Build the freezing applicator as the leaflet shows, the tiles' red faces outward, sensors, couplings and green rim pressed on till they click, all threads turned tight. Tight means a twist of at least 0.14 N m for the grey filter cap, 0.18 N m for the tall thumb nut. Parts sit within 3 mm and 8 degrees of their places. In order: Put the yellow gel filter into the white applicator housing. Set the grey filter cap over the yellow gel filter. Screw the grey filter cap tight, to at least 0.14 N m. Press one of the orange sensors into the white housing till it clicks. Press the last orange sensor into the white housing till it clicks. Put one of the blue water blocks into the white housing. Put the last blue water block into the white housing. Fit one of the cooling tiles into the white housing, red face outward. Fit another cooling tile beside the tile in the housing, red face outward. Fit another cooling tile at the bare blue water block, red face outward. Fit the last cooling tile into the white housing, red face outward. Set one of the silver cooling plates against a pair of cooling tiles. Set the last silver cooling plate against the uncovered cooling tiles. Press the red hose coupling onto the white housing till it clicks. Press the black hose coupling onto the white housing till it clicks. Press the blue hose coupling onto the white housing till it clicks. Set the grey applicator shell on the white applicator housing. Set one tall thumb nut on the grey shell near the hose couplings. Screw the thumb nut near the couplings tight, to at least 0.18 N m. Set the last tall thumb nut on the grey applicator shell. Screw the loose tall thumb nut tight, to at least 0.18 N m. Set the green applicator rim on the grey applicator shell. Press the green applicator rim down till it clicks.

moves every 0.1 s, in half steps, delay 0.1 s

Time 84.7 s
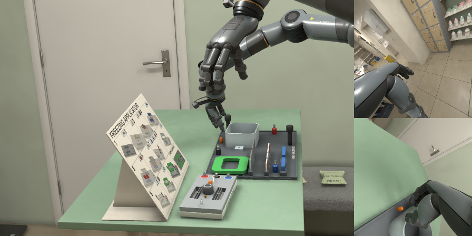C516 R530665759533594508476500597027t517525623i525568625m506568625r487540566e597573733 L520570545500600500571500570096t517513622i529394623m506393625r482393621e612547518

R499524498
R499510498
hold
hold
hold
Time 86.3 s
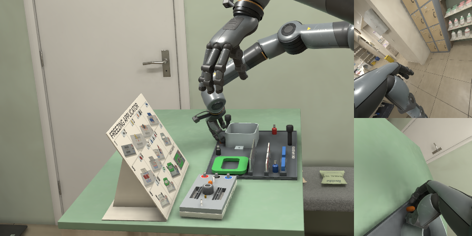C516 R530677760533594509476499597025t517526623i525568625m506567625r487540566e594582729 L520570545500600500571500570096t517513622i529394623m506393625r482393621e612547518

Rt500504500i499493499m500495500
Rt500504500i499493499m500495500
Ri499494500m500495500
Rt499504500i500495500m500495500
Rt499504500i499495500m500495500
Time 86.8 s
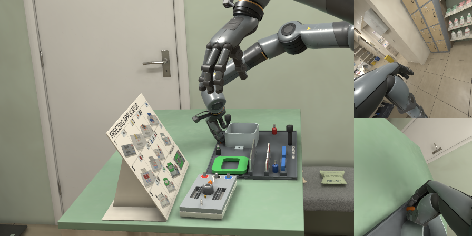C516 R530677760533594509476499597009t517532623i524558625m506559625r487540566e594582729 L520570545500600500571500570096t517513622i529394623m506393625r482393621e612547518

Rt499500500m500499500
Rt501505498i500497498m500497498r500500499
Rt502511497i500495498m500495497r500500497
Rt502515495i500495498m500494497
Rm500494497r500500497
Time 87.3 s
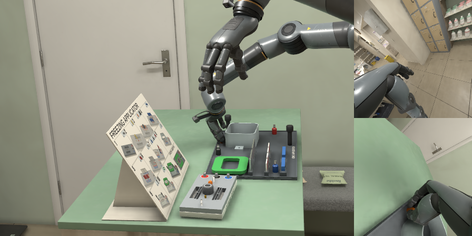C516 R530677760533594509476499597005t517534623i524554624m506556624r487540565e594582729 L520570545500600500571500570096t517513622i529394623m506393625r482393621e612547518

Rt502514496i499493498m500493497r500500497
Ri499493497m500492497r500500497
Rr500500497
Rr500500497
R500496500
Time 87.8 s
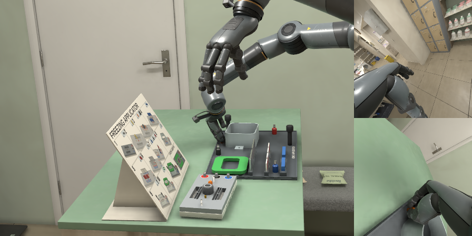C516 R530677760533594509476499597002t517536623i524552624m506557625r487540560e594582729 L520570545500600500571500570096t517513622i529394623m506393625r482393621e612547518

R500484500
R500472500m500492496r500501499
R500466500
R502464499
R500464500t501513495i500495498r500501499
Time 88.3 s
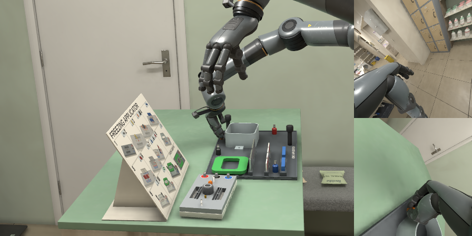C516 R530672760533594509476499597002t517536623i524552624m506556625r487541558e595578731 L520570545500600500571500570096t517513622i529394623m506393625r482393621e612547518

R499464498
R498458479498494501500
R494450455496488502500
R489458427497480503500
R486472402496474506500
